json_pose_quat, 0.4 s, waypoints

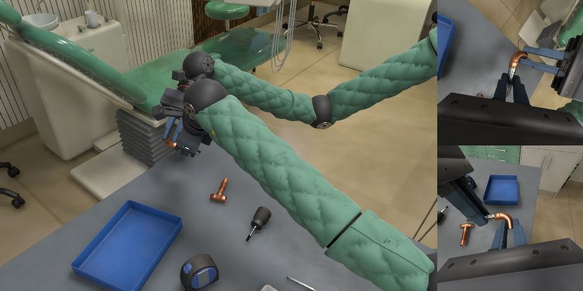R 936 -267 115, 50 67 -54, 85 -48 20, 14. L 902 -213 116, 17 -47 -87, -51 -80 33, 14. Camera 968 491 663, -16 -77 -61, -98 22 -2
{"right": {"position": [0.936, -0.267, 0.115], "rotation": [0.162, -0.732, -0.484, -0.451], "gripper": 0.014}, "left": {"position": [0.902, -0.213, 0.116], "rotation": [0.212, 0.936, -0.238, 0.147], "gripper": 0.014}}

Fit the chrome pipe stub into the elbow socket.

{"right": {"position": [0.936, -0.266, 0.115], "rotation": [0.162, -0.732, -0.485, -0.451], "gripper": 0.000}, "left": {"position": [0.900, -0.211, 0.116], "rotation": [0.213, 0.936, -0.238, 0.150], "gripper": 0.000}}
